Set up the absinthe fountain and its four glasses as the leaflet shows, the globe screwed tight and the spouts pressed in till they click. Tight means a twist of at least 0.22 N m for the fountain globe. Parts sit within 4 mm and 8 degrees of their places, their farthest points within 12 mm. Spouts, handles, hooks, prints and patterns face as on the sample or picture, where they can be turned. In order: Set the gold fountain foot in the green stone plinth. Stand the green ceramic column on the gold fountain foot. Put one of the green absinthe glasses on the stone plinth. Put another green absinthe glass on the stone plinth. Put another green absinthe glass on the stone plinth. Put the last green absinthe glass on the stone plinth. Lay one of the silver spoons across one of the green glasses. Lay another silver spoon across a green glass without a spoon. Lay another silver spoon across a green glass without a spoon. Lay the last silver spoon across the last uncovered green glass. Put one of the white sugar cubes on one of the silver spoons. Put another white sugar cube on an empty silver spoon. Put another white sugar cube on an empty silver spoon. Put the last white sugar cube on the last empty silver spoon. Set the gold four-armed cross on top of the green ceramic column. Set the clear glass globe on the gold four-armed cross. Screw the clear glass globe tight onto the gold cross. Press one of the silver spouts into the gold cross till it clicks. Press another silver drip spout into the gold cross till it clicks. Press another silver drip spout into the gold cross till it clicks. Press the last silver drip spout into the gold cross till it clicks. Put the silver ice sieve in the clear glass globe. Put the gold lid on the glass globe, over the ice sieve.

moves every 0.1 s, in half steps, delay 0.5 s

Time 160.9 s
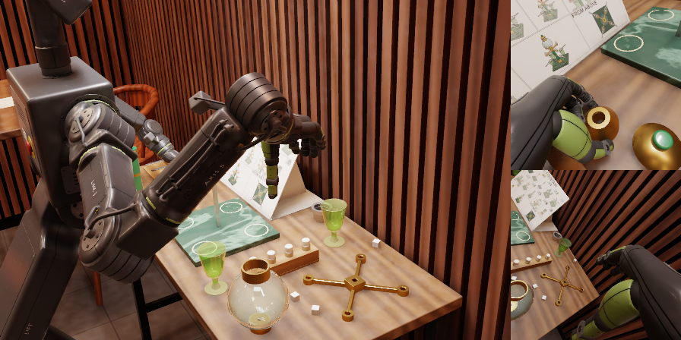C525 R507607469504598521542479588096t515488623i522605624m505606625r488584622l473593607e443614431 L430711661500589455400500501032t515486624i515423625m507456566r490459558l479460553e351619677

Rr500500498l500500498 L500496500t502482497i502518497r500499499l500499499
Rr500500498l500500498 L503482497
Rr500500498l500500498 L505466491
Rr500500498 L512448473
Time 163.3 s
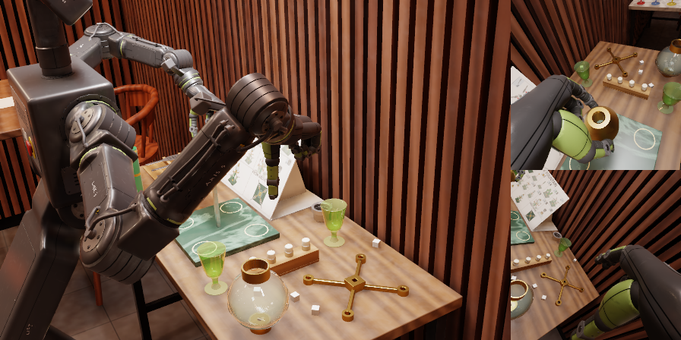C525 R507607468504598521542480588096t515488623i524605624m506606625r490540566l479539560e443614431 L460643604487589457404499527032t515486624i515422625m507455563r490457556l478458550e383593679

hold
L497500500
L497504500499500502500
L499508502
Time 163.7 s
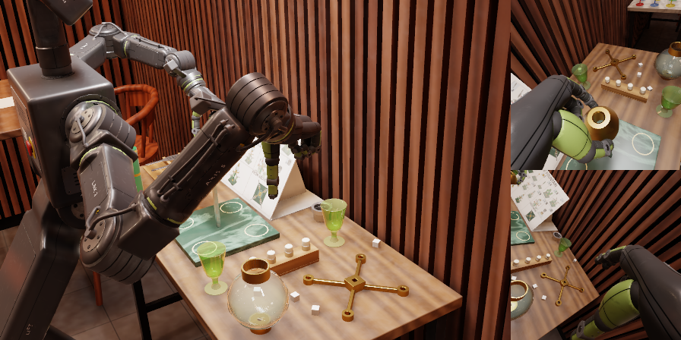C525 R507607469504598521542480588096t515488623i524605624m506606625r490540566l479539560e443614431 L461643604488589456404500527032t515486624i515422625m507455563r490457556l478458550e384593679

L499510502500500503500
L499510502
L499510502
L499508502t503482498e504494498
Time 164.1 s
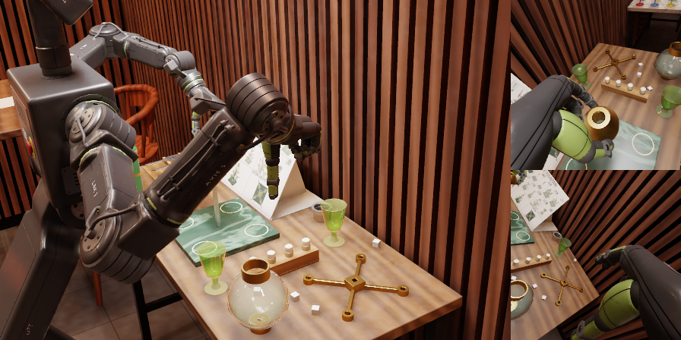C525 R507607469504598521542479588096t515488623i524605624m506606625r490540566l479539560e443614431 L461644603487589456404499527032t515486624i515422625m507455563r490457556l478458550e384594679

L497508500e504496498
L497508500500500500500
L497508500
L499508502
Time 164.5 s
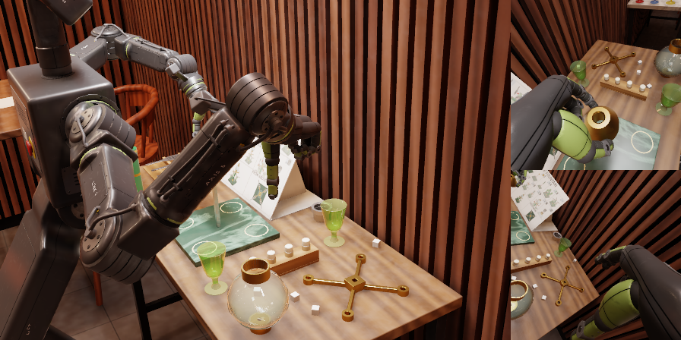C525 R507607469504598521542479588096t515488623i524605624m506606625r490540566l479539560e443614431 L461647604486589456404498527032t515486624i515422625m507455563r490457556l478458550e385595679

L497510503
L496510502
L497508500500500500500
L497508500
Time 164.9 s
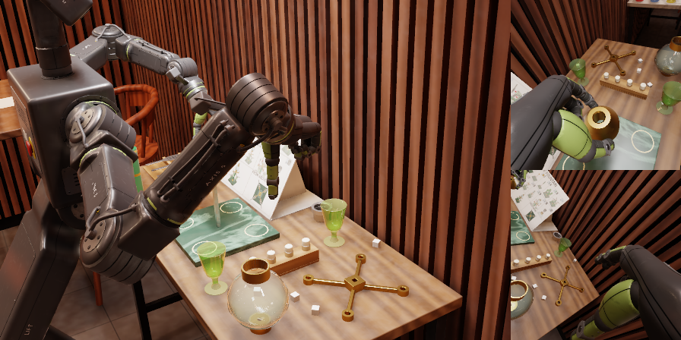C525 R507607469504598521542479588096t515488623i524605624m506606625r490540566l479539560e443614431 L461649603486589456404498527032t516486625i515422625m507455563r490457556l478458550e385595678

L499508502
L497508500
L497506500
hold
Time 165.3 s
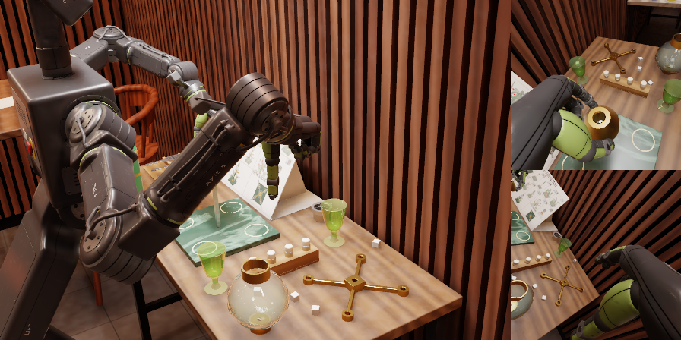C525 R507607469504598521542479588096t515488623i524605624m506606625r490540566l479539560e443614431 L461652604486589456404498527032t516486625i515422625m507455563r490457556l478458550e386596678

L499498502
hold
hold
L499512502
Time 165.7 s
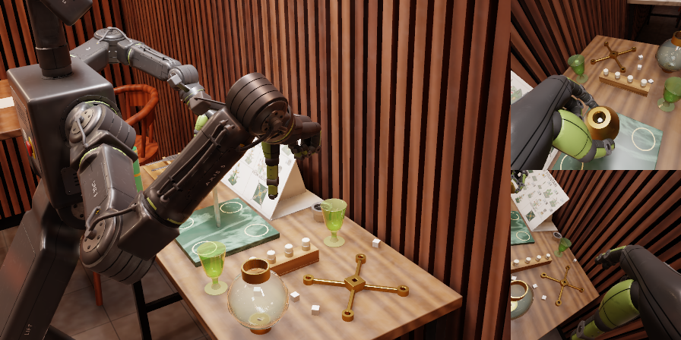C525 R507607469504598521542479588096t515488623i524605624m506606625r490540566l479539560e443614431 L461654603486589456404497527032t517486625i515423625m507455563r490457556l478458550e386597678

L499536502
L499560502t500481497
L499578502e513530497
L499586502
L499588502
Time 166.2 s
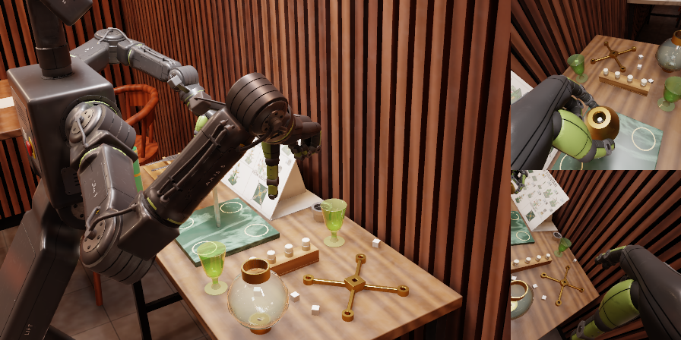C525 R507607469504598521542479588096t515488623i524605624m506606625r490540566l479539560e443614431 L461655603486589457404498527032t517486625i515423625m507455563r490457556l478458550e386598678

L497588500
L497588500
L499588502e519544487
L499588502e520542485
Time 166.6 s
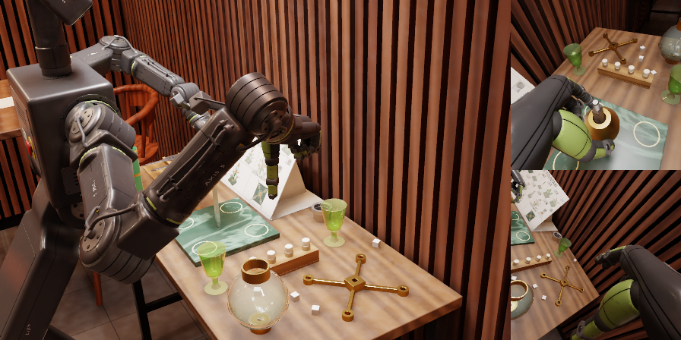C525 R507607469504598521542479588096t515488623i524605624m506606625r490540566l479539560e443614431 L461671604486589456404498527032t516486625i515424625m507455563r490457556l478458550e389604678

L499578502e518540484
L499564502
L497544503
L497528503
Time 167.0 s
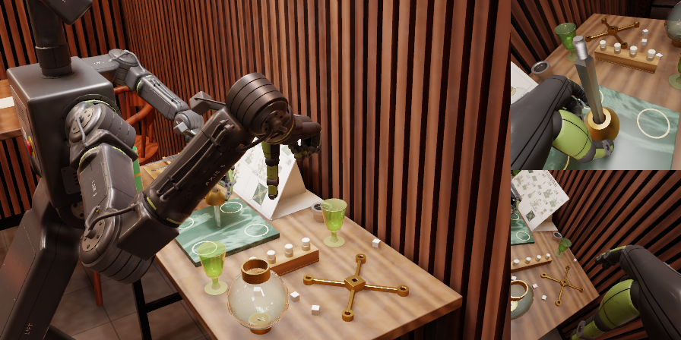C525 R507607469504598521542479588096t515488623i524605624m506606625r490540566l479539560e443614431 L461691603485589456404497527032t515486625i515423625m507455563r490457556l478458550e392615675

L499514502
hold
L496506502
hold
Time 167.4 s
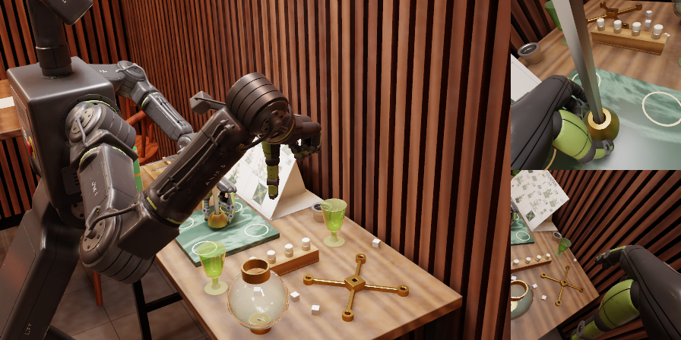C525 R507607469504598521542479588096t515488623i524605624m506606625r490540566l479539560e443614431 L461705603485589456404497527032t515486625i515424625m507455563r490457556l478458550e395622672

L499498502500500500500
hold
Lt503480497i501516497
hold
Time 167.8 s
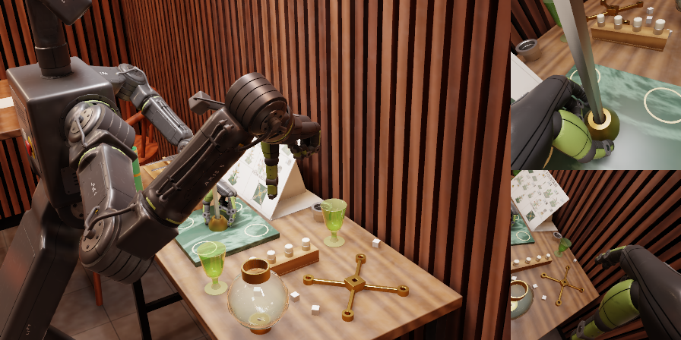C525 R507607468504598521542479588096t515488623i524605624m506606625r490540566l479539560e443614431 L461707604486589456404499527032t516487625i516424625m507455563r490457556l478458550e395623672

hold
L499498502
hold
hold
hold
